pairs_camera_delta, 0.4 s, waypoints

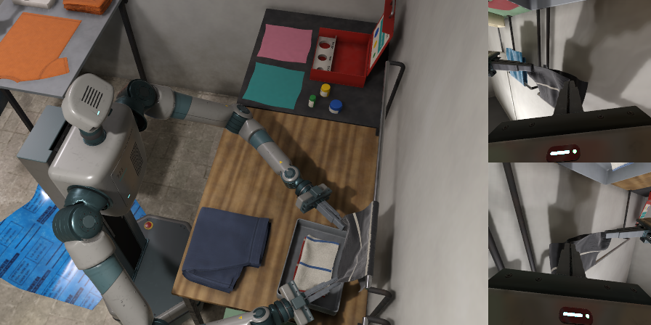R 285 376 1411, 89 -41 22, -46 -84 31, 2. L 331 212 1514, 61 61 -51, 78 -35 52, 2. Base. Camera 2436, -2 -54 -84

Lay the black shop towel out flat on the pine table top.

R: position x=-119 y=-69 z=-56 rotation rx=+5.3 ry=-17.4 rz=+20.2 grip=+2 | L: position x=-121 y=-69 z=-56 rotation rx=+6.8 ry=-26.3 rz=+7.8 grip=+3 | base forward=+0 left=+0 turn_left=+0.0
